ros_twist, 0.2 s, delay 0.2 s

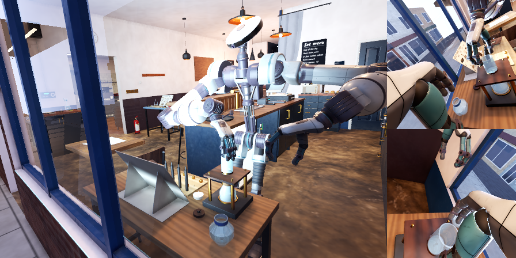R 502 149 991, 2 2 -100, 61 79 2, 76, tips 21 10 153, 34 106 154, 9 106 154. L 562 431 1052, 13 -23 -96, -47 84 -26, 68, tips 21 -14 153, 34 -102 155, 9 -102 154. Base. Camera 1310 658 1338, -73 -65 -22, -65 76 -6

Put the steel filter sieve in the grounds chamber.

right_twist: {linear: {x: 0.047, y: -0.208, z: 0.031}, angular: {x: 0.00, y: -0.01, z: -0.03}}
right_gripper: {position: 0.060}
right_thumb: {thumb_x: 0.000, thumb_y: 0.032, thumb_z: 0.000}
right_index: {index_x: 0.004, index_y: -0.036, index_z: 0.000}
right_middle: {middle_x: 0.000, middle_y: -0.031, middle_z: 0.000}
left_twist: {linear: {x: 0.000, y: 0.000, z: 0.000}, angular: {x: 0.00, y: 0.00, z: 0.00}}
left_gripper: {position: 0.068}
left_thumb: {thumb_x: 0.000, thumb_y: 0.000, thumb_z: 0.000}
left_index: {index_x: 0.000, index_y: 0.000, index_z: 0.000}
left_middle: {middle_x: 0.000, middle_y: 0.000, middle_z: 0.000}
cmd_vel: {linear: {x: 0.000, y: 0.000}, angular: {z: 0.00}}
